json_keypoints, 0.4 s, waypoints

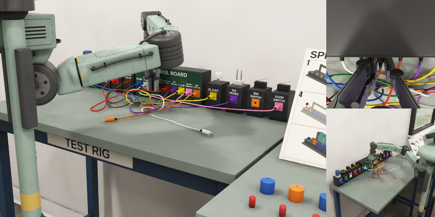R 778 104 62, 7 1 -100, 13 -99 0, 11. Base. Camera -339 -953 394, 72 65 -26, 67 -74 1
{"arm": {"points": [770.3, 103.4, 181.9, 776.1, 119.8, 62.2, 780.3, 88.8, 62.2]}, "base": [0.0, 0.0, 0.000]}

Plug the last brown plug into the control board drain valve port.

{"arm": {"points": [788.5, 105.1, 182.2, 795.0, 115.9, 62.4, 797.8, 95.8, 62.5]}, "base": [-0.1, 0.0, 0.000]}
